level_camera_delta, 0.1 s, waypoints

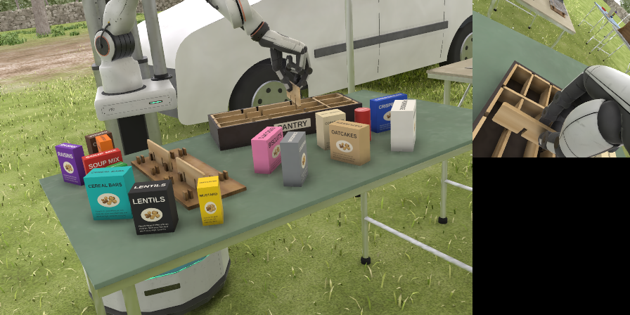R 143 341 1540, 6 100 1, 99 -6 9, 0, tips 21 55 176, 34 76 178, 9 78 177, -14 60 79, -31 60 72. Base. Camera 491, -4 34 94, 99 12 0

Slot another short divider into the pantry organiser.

R514509516501488498499t502520493i498490497m499493497r500500500l501500500
